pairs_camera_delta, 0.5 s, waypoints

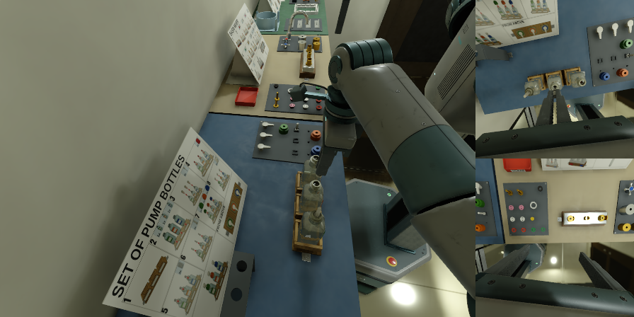R 437 -574 943, 7 64 76, 36 -73 58, 128. L 205 23 540, 7 64 76, 25 -75 61, 7. Base. Camera 662, -7 -64 -77

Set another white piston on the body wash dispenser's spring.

R: position x=+0 y=+0 z=+0 rotation rx=+0.0 ry=+0.0 rz=+0.0 | L: position x=+2 y=+14 z=+20 grip=-7 | base forward=+0 left=+0 turn_left=+0.0
